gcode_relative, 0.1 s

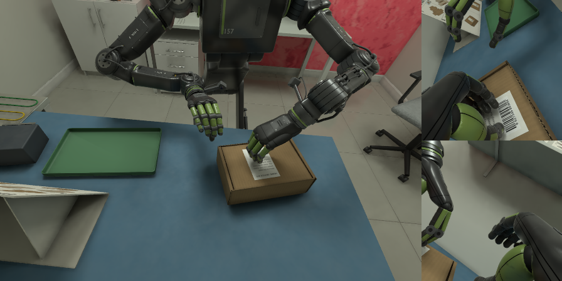R 476 -136 958, 81 16 -56, 55 11 83, 61, tips 15 9 125, 21 85 125, 4 85 125, -12 85 122, -27 86 110. L 502 0 905, -2 -3 -100, -12 99 -3, 22, tips 14 -28 125, 21 -65 125, 4 -65 125, -12 -65 122, -27 -67 109. Base. Camera 879 -205 1367, -68 10 -73, 10 99 4

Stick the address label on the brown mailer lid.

T1 G91 G1 X5.4 Y-19.3 Z0.8 A0.1 B0.4 C0.8 S67.4
T2 G91 G1 X-1.5 Y0.4 Z-6.7 A0.0 B0.0 C0.0 S21.4
